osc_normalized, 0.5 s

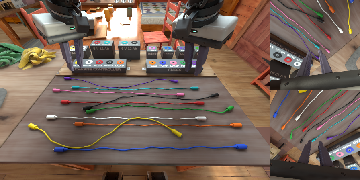R 450 -205 148, 11 -32 -94, 78 61 -12, 25. L 476 222 147, 12 32 -94, -77 62 11, 25. Base. Head 0 49. Camera 148 0 378, 66 0 -75, 0 -100 0

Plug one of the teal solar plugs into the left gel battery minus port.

[0.201, -0.136, -0.200, -0.151, -0.157, -0.523, 0.61, 0.086, 0.079, -0.241, 0.153, -0.159, 0.521, 0.60, 0.000, 0.000, 0.000, 0.000, 0.000]
